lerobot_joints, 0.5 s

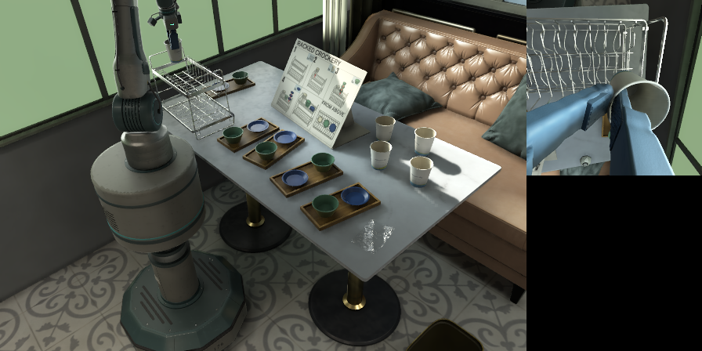R joints -47 15 103 4 54 65, 385 393 1039, 5 13 -99, 34 93 14, 4. Torso joints 120. Base. Camera -389 -1217 1717, 46 64 -62, 78 -63 -7
{"j1.pos": -46.5, "j2.pos": 15.2, "j3.pos": 102.8, "j4.pos": 3.8, "j5.pos": 54.3, "j6.pos": 64.6, "grip.pos": 5, "t1.pos": 120.1, "forward.pos": 0.0, "left.pos": 0.0, "turn_left.pos": 0.0}

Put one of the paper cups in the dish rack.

{"j1.pos": -45.7, "j2.pos": 16.7, "j3.pos": 107.5, "j4.pos": 4.3, "j5.pos": 48.2, "j6.pos": 63.1, "grip.pos": 6, "t1.pos": 120.0, "forward.pos": 0.0, "left.pos": 0.0, "turn_left.pos": 0.0}
